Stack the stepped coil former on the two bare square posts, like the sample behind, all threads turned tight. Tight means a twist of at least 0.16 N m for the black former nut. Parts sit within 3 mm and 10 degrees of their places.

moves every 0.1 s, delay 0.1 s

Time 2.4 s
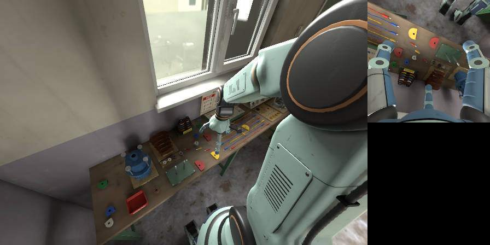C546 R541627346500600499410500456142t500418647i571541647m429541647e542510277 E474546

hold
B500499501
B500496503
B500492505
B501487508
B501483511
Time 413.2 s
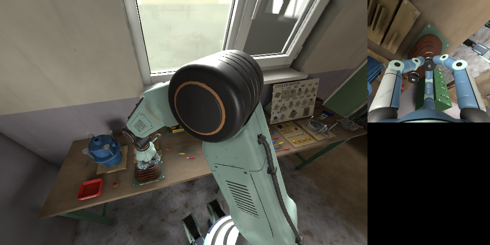C546 R458647322500600500534500406021t500482646i517508646m484510646e512524288 E474546

R500499500500555501500i476489486
R500499500499555500500
R500499500499555500500
R500499500500555501500
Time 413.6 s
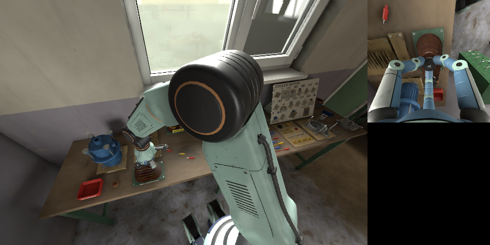C546 R458647322500600500454500411021t500482646i517508646m484510646e512524288 E474546

R500499500500555501500
R499499500500555500500
R499499500500556500500
R499499500500556501500
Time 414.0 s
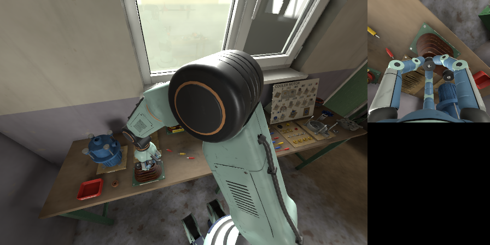C546 R458647322501600500403501475021t500482646i517508646m484510646e512524288 E474546

R499499500500555501500i476490486m520486487
R499499501499554501500
R499499501499554501500
R499499501500555500500
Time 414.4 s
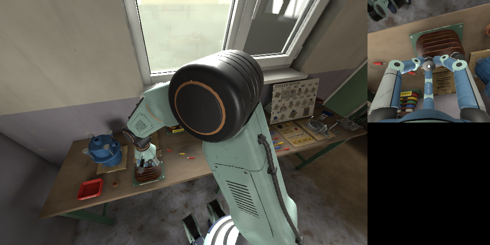C546 R458647322500600500416500555021t500482646i517509646m484509646e512524288 E474546

R499499501500556500500
R500499501500555501500
R500499501500555501500
R500499501500555500500
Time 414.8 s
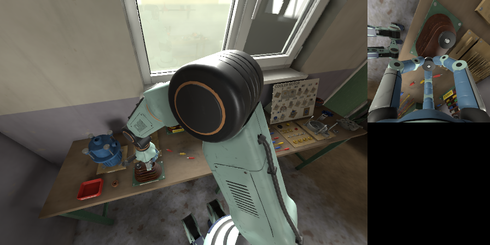C546 R458647322500600500485500599021t500482646i516509646m483509646e512524288 E474546

R500499501500555500500
R500499501500556501500
R500499501500556501500
R500499501500555500500m522488486
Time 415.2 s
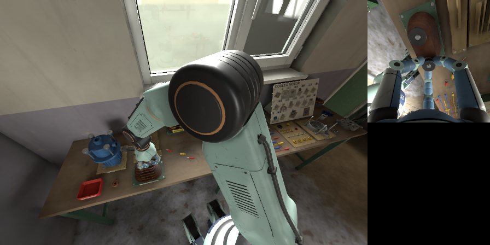C546 R458647322500600500563500577021t500482646i516509646m483508646e512524288 E474546

R500499501500555500500
R501499500500554500500
R501498500500554501500
R500499500500551501500t500514494i483491491m518491491
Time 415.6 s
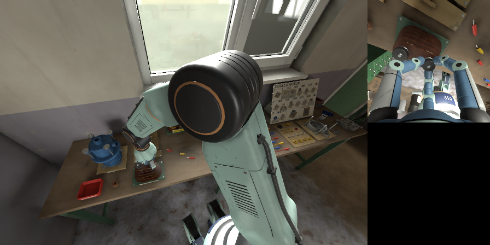C546 R458647322500600500600500506021t500482646i516509646m483509646e512524288 E474546

R500499500500532500500t500505498i494497497m506497497
R500499500500512500500t500499500i501501500m499500500
Rt500497500i502502500m497501500
Rt500496500i502502500m497501500
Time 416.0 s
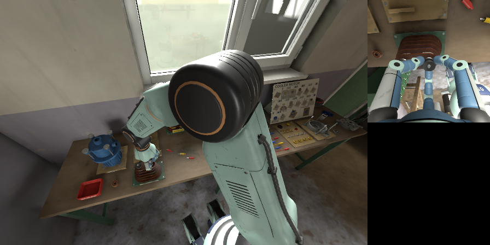C546 R458647322500600500594500467025t500481646i518510646m481510646e512524288 E474546

hold
hold
Rt500499500i502501500
R500500500500496500500t500498500m500501500
R500500500500477500500
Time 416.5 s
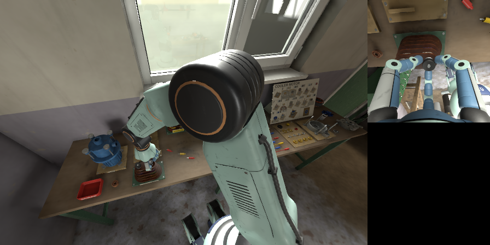C546 R458647322500600500595500468030t500477646i520512646m479511646e512524288 E474546

R500500500500456499500i501500500
R500500500500447499500m499501500
R500500500500445500500
R501500500500445500500
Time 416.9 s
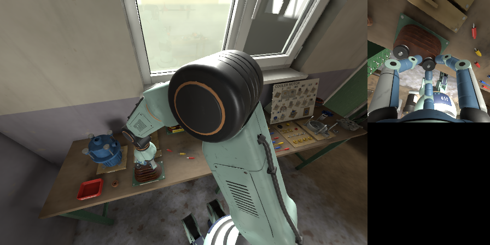C546 R458647322500600500595500531033t500476646i521512646m479512646e512524288 E474546

R500500500500445500500
R500500500500445500500
R500500500501445500500
R500500500501445500500
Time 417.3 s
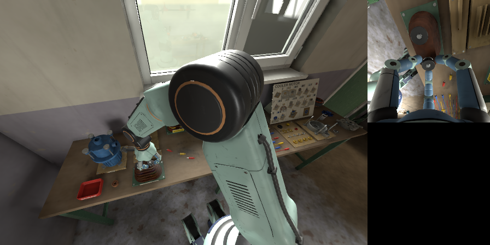C546 R458647322500600500540500592033t500476646i521512646m478512646e512524288 E474546

R500500500500446499500
R500500500500446499500
R500500500500445500500
R500500500500445500500
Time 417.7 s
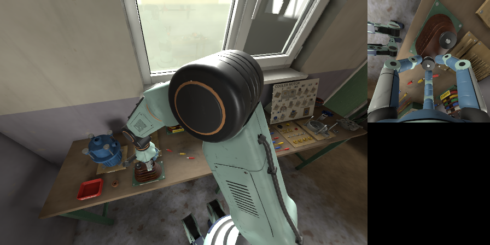C546 R458647322500600500459500591033t500476646i521512646m478512646e512524288 E474546

R500500500501445500500
R500500500501445500500
R500500500500445499500
R500500500500445499500
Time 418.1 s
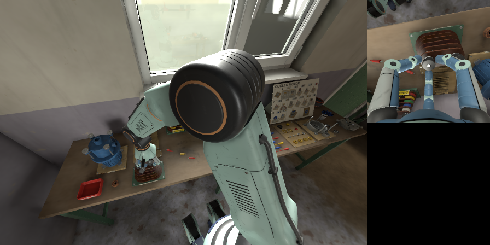C546 R458647322500600500405500532033t500476646i521512646m478512646e512524288 E474546

R500500500501445500500
R500500500501444500500
R500500500500445499500
R500500500500446499500
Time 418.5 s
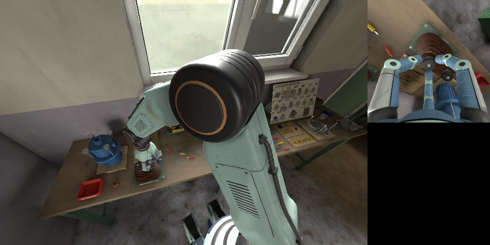C546 R458647322500600500413500450033t500476646i521512646m478512646e512524288 E474546

R500500500500446500500
R500500500501445500500
R500500500501445500500
R500500500500445499500
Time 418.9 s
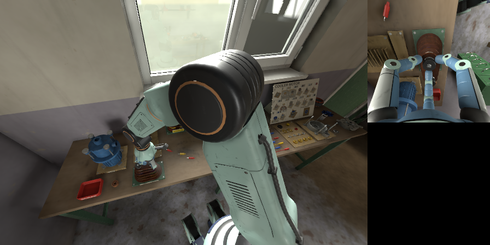C546 R458647322500600500478500402033t500476646i521512646m478512646e512524288 E474546

R500500500500445499500t500504500i496498500m504498500
R500500500500445500500
R500500500501449500500m504498500
R500500500501468500500t500504500i496498500m504498500
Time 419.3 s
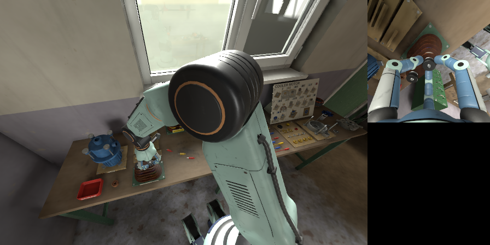C546 R458647322500600500557500418027t500479646i518511646m481511647e512524288 E474546

Rt500504500i499499500m500500499
Rt500499501m501500500
Rt500506497i491494495m510495495
R500500500500503500500t500512494i483489491m518490491
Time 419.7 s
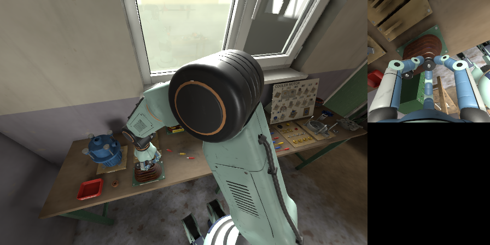C546 R458647322500600500571500430026t500480647i517511647m481511647e512524288 E474546

R500500500500521500500i483489490m518490490
R500500500499540500500t500512494
R500500500499548501500i483491491m517490491
R500500500500550501500t500514493i481491489m518489490
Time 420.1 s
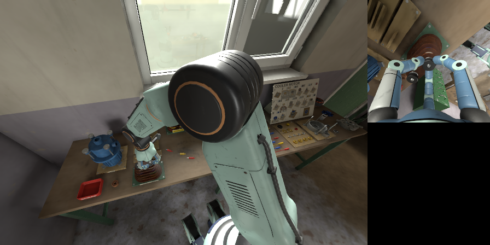C546 R458647322500600500538500408022t500482646i517509646m484510646e512524288 E474546

R500500500500550500500t500515492i478490487m520487488
R500500500500550500500t500517491i476488485m522486486
R500499500500550500500
R500499500499549501500
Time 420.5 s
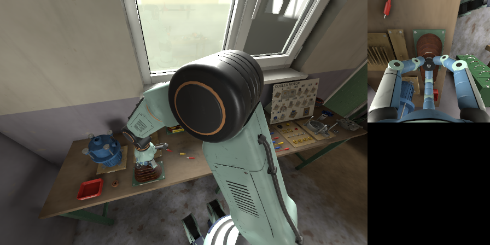C546 R458647322500600500464500407021t500482645i516509646m484510646e512524288 E474546

R499500500499549501500
R499499500500550500500
R500499500500550500500
R500499501500550500500
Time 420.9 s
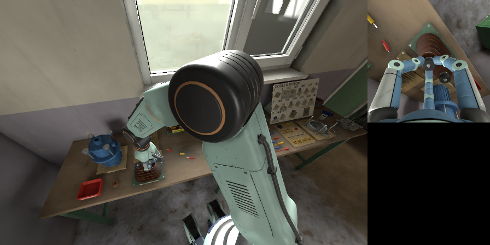C546 R458647322500600500410500457021t500482646i516509646m484510646e512524288 E474546

R500499501500550501500
R499499500500549501500i476489485m521486486
R500499501499549501500
R500499501499550500500
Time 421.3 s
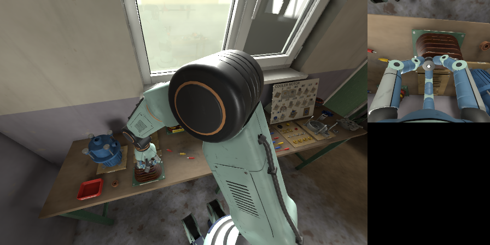C546 R458647322500600500405500530021t500482646i516509646m484509646e512524288 E474546

R500499501500551500500
R500499501500550500500
R500499501500550501500
R500499501500549501500
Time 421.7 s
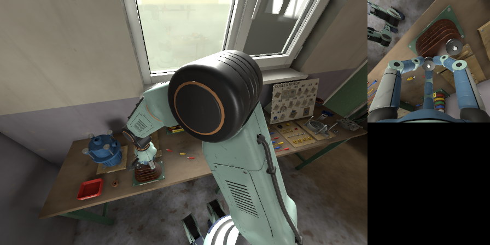C546 R458647322500600500451500587021t500481646i516509646m484509646e512524288 E474546

R500499500500546500500
R500499501500541500500
R500499501500536500500i476490486m520486487
R500499501500533501500
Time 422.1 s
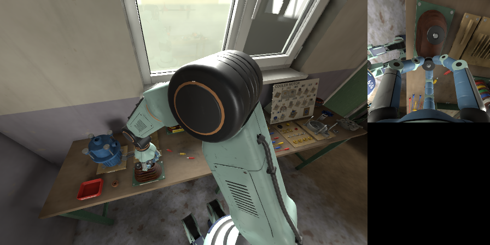C546 R458647322500600500516500599021t500481646i517507646m485511646e512524288 E474546

R500499501500529501500i474493486m518483487
R500499501500526500500
R500499501500524500500i473496486m516480487
R501499500500522500500i474499487m516478487
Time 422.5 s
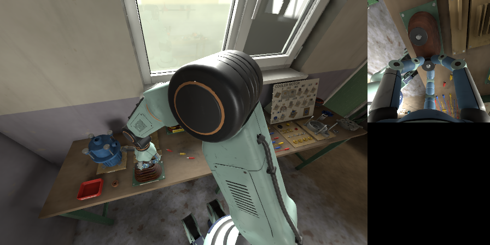C546 R458647322500600500555500584021t500481646i517503645m486514646e512524288 E474546

R501499500500519500500i474501487m516476486
R501499499500517500500i474502487m515474486
R501499499500515500500t501518491i473503488m514473486
R501499499500512500500
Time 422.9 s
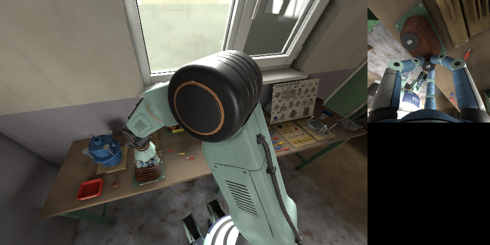C546 R458647322500600500575500566021t500482646i516503645m487515646e512524288 E474546

R501499499500508500500i473505487m513471485
hold
hold
Rt501519490i479497489m513470485
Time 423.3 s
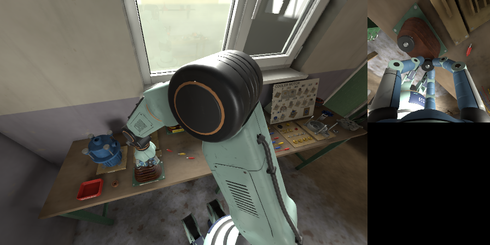C546 R458647323500600500581500559021t500481646i512510645m486515646e512524288 E474546

R501499498500501500500t501523487i481489488m516467481
R500499499500505500500t501529482i484479486m524469475
R499500500500510500500t500529482i488476487m529484478
R500500501500511500500t500530481i488470485m526505488
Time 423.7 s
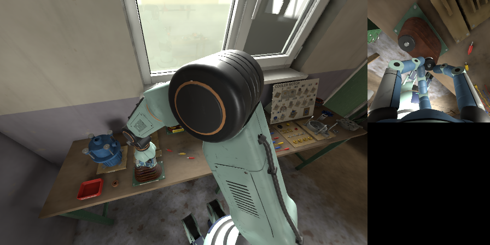C546 R458647322500600500584500554021t500482645i500519641m491485635e512524288 E474546

R501500501500511500500t500528482i488469484m524506489
R501501500500509500500i489467484
R501501500500507500500
R501501500500505500500i489465483
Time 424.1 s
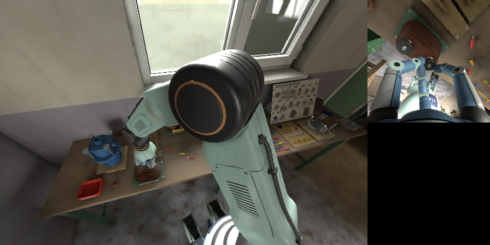C546 R458646322500600500591500542020t500483645i501519642m491486636e512524288 E474546

R501502500500504500500t499528482i489464482
Rt499528482i490463482
Rt499528482i489462482m524506488
Rt499528482i490461481
Rt499528482i491460481m525507488
Rt499526484i494459484m522508491
R501500501t499521489i499465490m517512496
R501499501t499517492i502470494m512514500
R501496500t499513493i503474495m510516501
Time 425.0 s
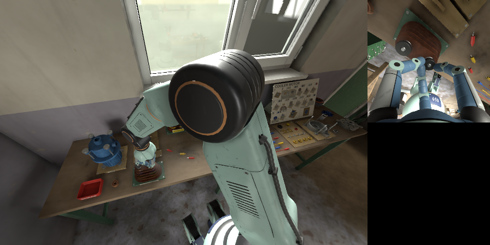C546 R458646322500600500593500537020t500483645i503519643m491486637e512524288 E474546

R501494500t499511495i504476496m508517502
R501493500t499509496i503481497m502512503
R500493499t500503499i494495496m496503503
R500491499t500500501i492501498m495502504
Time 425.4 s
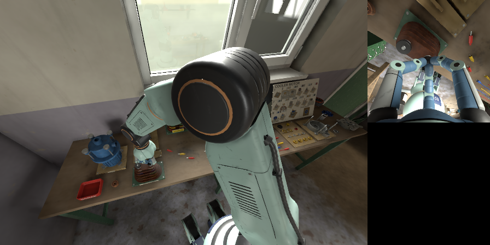C546 R458644322500600501593500537003t500488643i514502644m498503639e513523286 E474546

R501491499t500488504i510509504m484508506
R501492500i511509505
R500494500
Rt500491500i509507501m490505501
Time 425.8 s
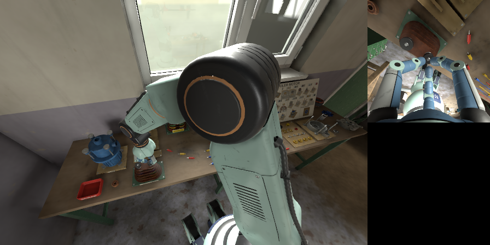C546 R458640322500600500593500537020t500481646i515507645m485509645e515521285 E474546

Rt500493500
Rt500495500
hold
hold
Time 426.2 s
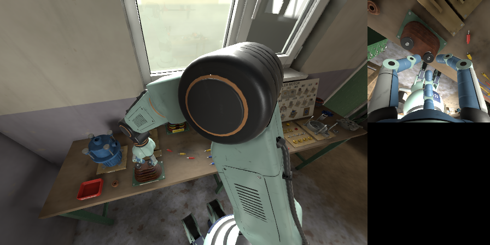C546 R458639322500600500593500537039t500472646i523513646m476513646e515521285 E474546

R500501500
R500507500
R500514500
R500515500
R500512500
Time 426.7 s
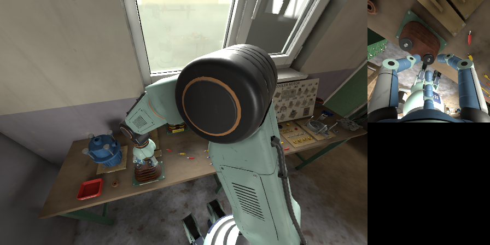C546 R458642322500600500593500537040t500472646i524514646m476514646e514522286 E474546

R500509500
R500506500
R500503500
hold
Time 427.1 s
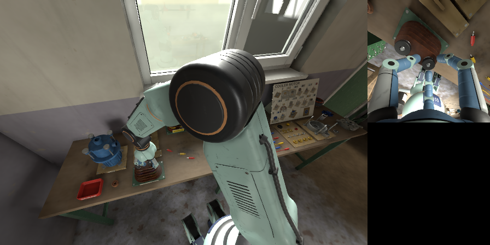C546 R458646322500600500593500537040t500472646i524514646m476514646e512524288 E474546

hold
R500500500500491500500
R500500500500484500500t500505500i496498500m504498500
R500500500500488500500
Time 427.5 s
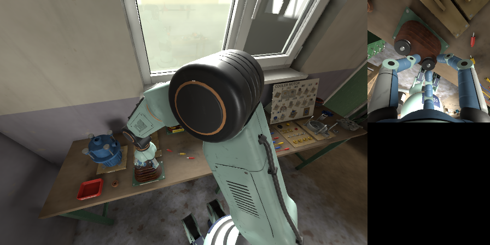C546 R458647322500600500591500542040t500472646i524514646m476514646e512524288 E474546

Ri496498500
Rt500505500i496498500m504498500
Ri496498500m504498500
Rt500505500i496498500m504498500
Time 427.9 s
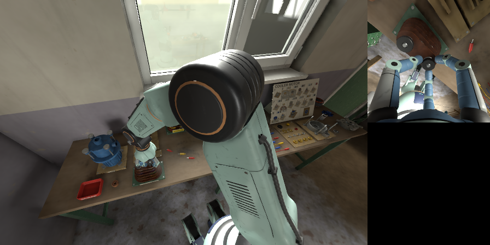C546 R458647322500600500586500552030t500477646i520511646m480512646e512524288 E474546

Rt500499500i496498500m504498500
Rt500501500i499500500m501500500
Rt500511496i488493494m512493494
Rt500521490i477487486m523487486
R500500500500502500500t500526485i470483478m530482478
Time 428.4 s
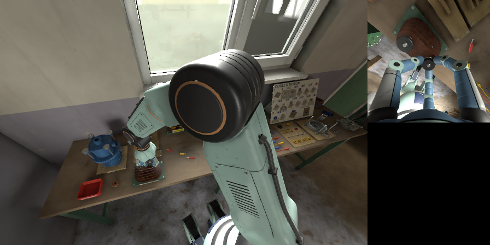C546 R458647322500600500586500552023t500480647i517510646m483510646e512524288 E474546

R500500500500510500500
R500500501500518500500m528482479
R500499501500520500500m527481479
R500499500500519500500t500521489i473489483m523480482
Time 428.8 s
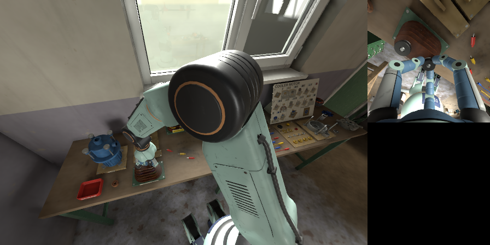C546 R458647322500600500593500536021t500482646i517506645m486513646e512524288 E474546

R500499500500517500500t500522488i471490482m524478481
R500499500500515500500t500523487i469490480m524475479
R500499500500513500500
R500499500500511500500i468491480m523475479
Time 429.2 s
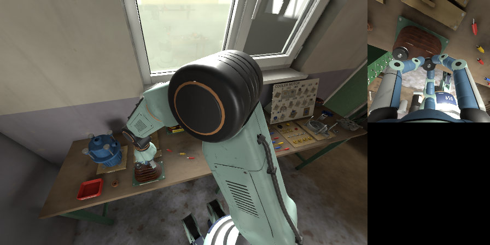C546 R458647322500600500599500512021t500482646i517505645m486513645e512524288 E474546

R500499500500509500500
R500499501500508500500i467493480m522474480
R500499501500508500500
R501499500500507500500i466495480m521472480
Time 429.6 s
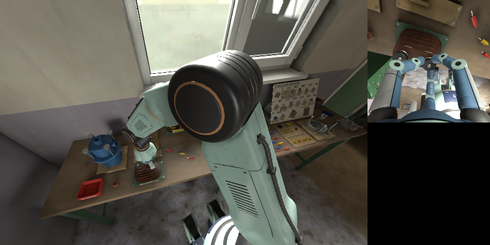C546 R458647322500600500600500499021t500482646i517504645m487514645e512524288 E474546

R501499500500505500500
R500499499500504500500i468497481m522470479
hold
Ri469499482m521469478
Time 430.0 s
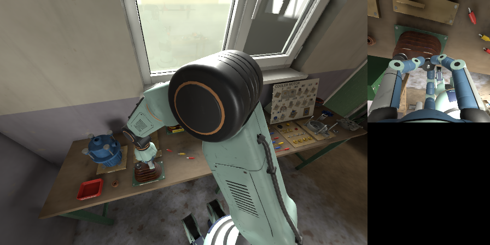C546 R458647323500600500600500492020t500482646i515504645m486514646e512524288 E474546

hold
Ri469499482m521468477
R500500498500501500500t501525485i467498480m524467474
R500500498500504500500t501527484i466497478m525466472
R500500498500508500500t501527483
R500500498500508500500t501527483i466498478m525465472
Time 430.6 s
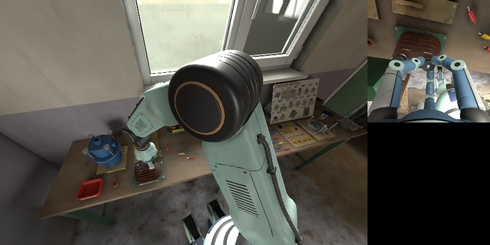C546 R458647323500600500599500488020t500482646i515505645m485514646e512524288 E474546

R500500498500506500500
R499499498500505500500t501527483i466499479m524464471
R499499497500504500500
Rt501527484i466501480m524462471
